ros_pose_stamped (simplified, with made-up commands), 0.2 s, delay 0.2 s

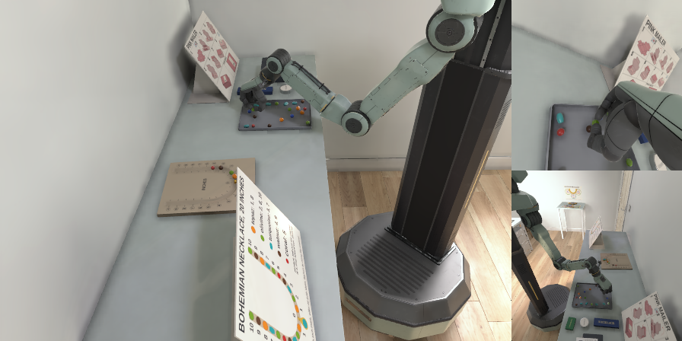R 290 -614 44, 0 0 -100, 19 -98 0, 2, tips 22 40 129, 24 68 131, 8 53 80, -13 50 71. Base. Camera 1071 450 859, -44 -62 -65, -77 63 -8
pose: {position: {x: 0.2900, y: -0.6141, z: 0.0444}, orientation: {x: 0.996, y: 0.093, z: -0.001, w: 0.001}}
gripper: {position: 0.0018}
thumb: {thumb_x: 0.0220, thumb_y: 0.0400, thumb_z: 0.1287}
index: {index_x: 0.0244, index_y: 0.0684, index_z: 0.1309}
middle: {middle_x: 0.0080, middle_y: 0.0533, middle_z: 0.0803}
ring: {ring_x: -0.0134, ring_y: 0.0499, ring_z: 0.0713}
base: {forward: 0.0000, left: 0.0000, turn_left: 0.000}

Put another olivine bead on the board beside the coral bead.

pose: {position: {x: 0.3845, y: -0.5753, z: 0.0528}, orientation: {x: 0.999, y: 0.051, z: -0.001, w: -0.001}}
gripper: {position: 0.0000}
thumb: {thumb_x: 0.0224, thumb_y: 0.0434, thumb_z: 0.1274}
index: {index_x: 0.0246, index_y: 0.0661, index_z: 0.1293}
middle: {middle_x: 0.0080, middle_y: 0.0534, middle_z: 0.0802}
ring: {ring_x: -0.0134, ring_y: 0.0499, ring_z: 0.0712}
base: {forward: 0.0003, left: 0.0000, turn_left: 0.000}
